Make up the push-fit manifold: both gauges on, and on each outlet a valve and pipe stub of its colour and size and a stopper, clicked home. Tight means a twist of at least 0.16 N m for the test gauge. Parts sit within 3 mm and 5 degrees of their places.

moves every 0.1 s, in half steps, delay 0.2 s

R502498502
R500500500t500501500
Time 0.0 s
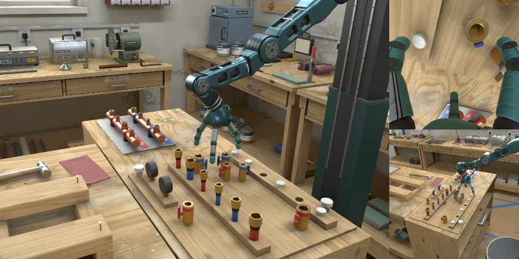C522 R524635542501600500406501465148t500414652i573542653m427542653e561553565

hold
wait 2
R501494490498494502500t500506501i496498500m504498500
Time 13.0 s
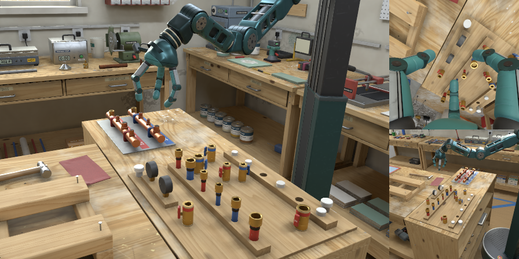C522 R476580502482598490585521548072t500455652i538522653m462522653e541547565

R500556500e502552502
R500552500e502550502
R500546500e500548500
R500548500e500548502
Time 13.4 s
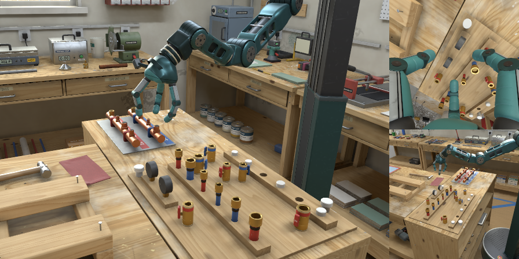C522 R476592502482598490585521548072t500455652i538522653m462522653e541557565

R500548500e500548500
R500548500e500548500
R500548502e500550502
R500546502e500548500
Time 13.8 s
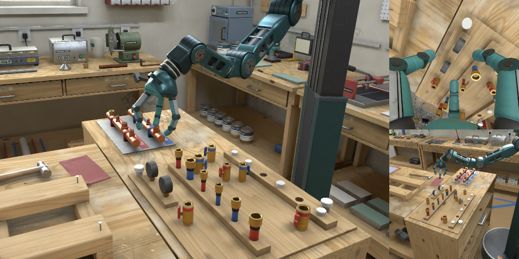C522 R476602502482598490585520548072t500455652i538522653m462522653e541567565

R500546500e500548500
R500546500e500548500
R500548500e500548500
R500546500e500548500
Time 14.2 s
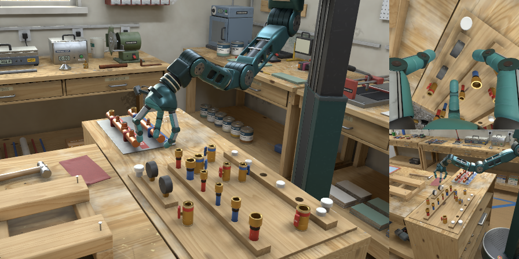C522 R476612502482598490585520548072t500455652i538522653m462522653e541577565

R500542500e500546500
R500534500e500544498
R500524500e500532500
R500512500
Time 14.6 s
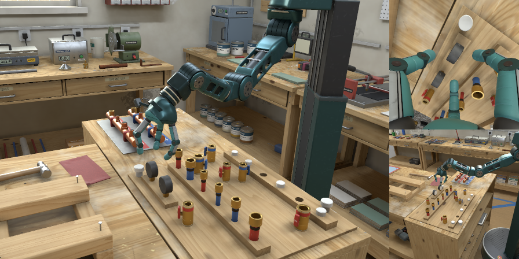C522 R476621502482598490585520548072t500455652i538522653m462522653e541587565

hold
hold
hold
hold
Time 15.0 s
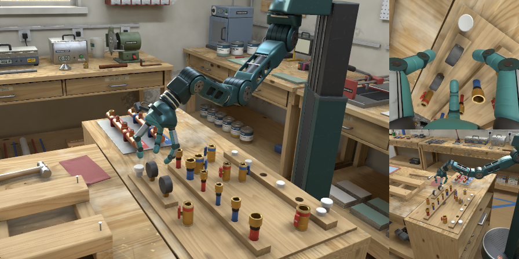C522 R476623502482598490585520548072t500455652i538522653m462522653e541591565

R500518502t500504500i496498500m504498500
R502536502t500505500i495497500m505497500
R502548502t500505500
R502548502498500500500t500505500i495497500m505497500
R502538502t500505500i495497500m505497500
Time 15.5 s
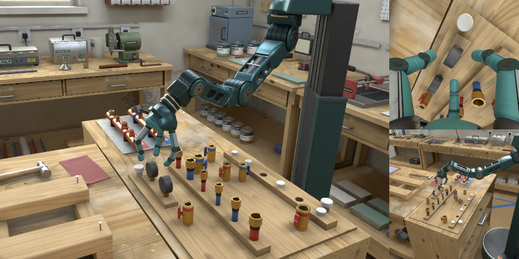C522 R476627502482598490586520548066t500458652i536521653m464521653e542592566

R500526502t500505500i495497500m505497500
R500514500t500505500i495497500m505497500
Rt500505500i495497500m505497500
R500502500t500505500i495497500m505497500
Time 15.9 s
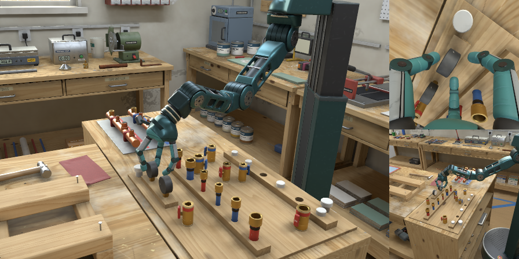C522 R477634503482598489586521547054t500464652i530517653m470517653e543596567

Rt500505500i495497500m505497500
Rt500505500i495497500m505497500
R500500500t500505500i495497500m505497500
Rt500501500i495497500m505497500
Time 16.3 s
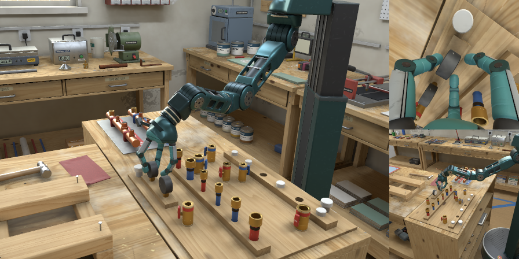C522 R477635502482598489585521548041t500470652i525514653m475514653e543596567

Rt500499500i495497500m505497500
Rt500498500i495497500m505497500
Ri494497500m506497500
Ri494497500m506497500
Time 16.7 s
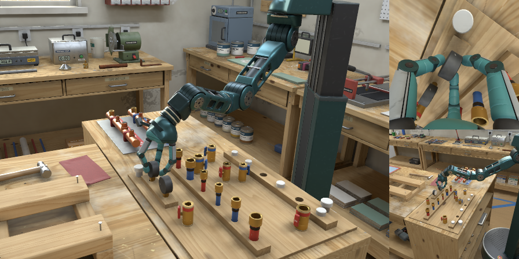C522 R477635502482598489585521547031t500473653i519511653m481511653e543596567

Ri494497499m506497499
Ri494496499m506496499
Ri494496499m506496499
Ri494497499m506497499
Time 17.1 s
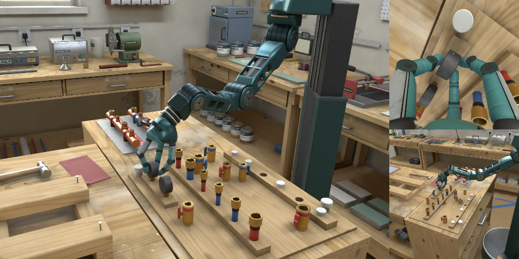C522 R477635502482598489585521548024t500471653i514508653m486508653e543596567

Ri494497499m506497499
Ri494496499m506496499
Rt500509497i491495494m509495494
Rt500523490i475486480m525486480
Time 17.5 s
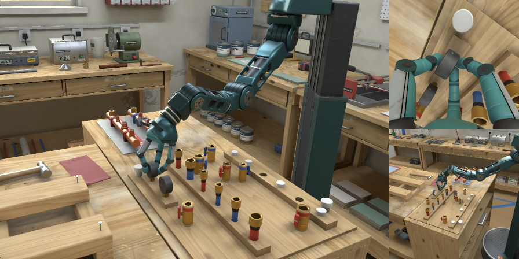C522 R477635502482598489585521548019t500469653i510506654m490506653e543596567

Rt500536481i464479463m536479463
Rt500539478i462478459m538478459
hold
R496494499
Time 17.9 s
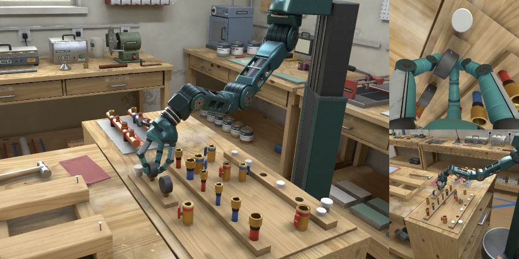C522 R477636503483598490586520548013t500469653i506503651m494503651e543596567

R496480499
R492464499
R479450511498502502500
R461446526500506502500
